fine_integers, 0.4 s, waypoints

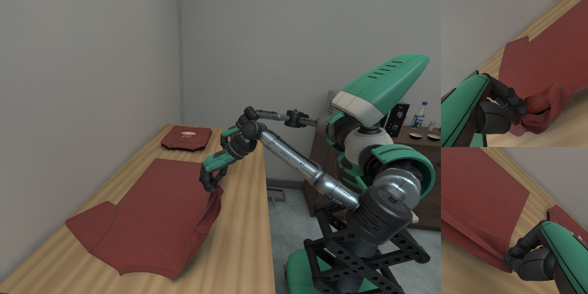R 623 -210 910, -1 -1 -100, 100 0 -1, 0, tips 16 45 124, 22 52 126, 6 50 125, -13 47 122, -28 49 109. L 619 282 1019, -1 0 -100, -100 -1 1, 0, tips 15 -56 118, 27 -49 124, 4 -58 126, -13 -48 122, -28 -51 109. Base. Camera 542 891 1434, 10 -90 -42, -99 -13 4
62346,-20966,91037,22208,22214,-201,0,1566,4538,12380,2224,5227,12628,592,5022,12542,-1251,4736,12187,-2775,4906,10949,61944,28225,101889,22223,-22051,-141,0,1527,-5555,11839,2734,-4942,12405,372,-5785,12603,-1264,-4848,12181,-2800,-5065,10945,0,0,0

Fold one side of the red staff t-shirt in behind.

65134,-20956,91233,22289,22071,-43,96,2025,8077,10262,1858,2862,11492,467,3963,11894,-1252,4739,12191,-2775,4985,10949,64694,28192,101985,22102,-22109,-81,0,1992,-7424,10687,1916,-3608,11719,462,-4423,11949,-1264,-4841,12180,-2794,-5061,10945,-2571,-3,-1
